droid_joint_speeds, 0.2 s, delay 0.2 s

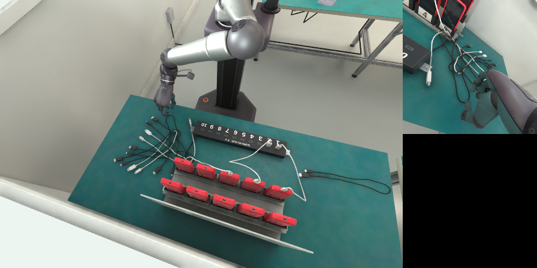R joints -17 82 -59 121 -38 -74 64, 452 -184 37, 8 2 -100, 99 -10 8, 11, tips 17 28 106, 18 66 108, 6 43 74, -10 40 66, -21 39 60. Torso joints 747. Base. Camera 865 135 754, -42 -18 -89, -29 96 -6

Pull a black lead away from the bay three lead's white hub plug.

[0.03, 0.08, 0.07, -0.06, 0.08, 0.01, -0.03, 0.88, 0.000, 0.000, 0.000, 0.000, 0.000, 0.000, 0.000, 0.000, 0.000, 0.000, 0.000, 0.000, 0.000, 0.000, 0.000, 0.000, 0.000, 0.000, 0.00]
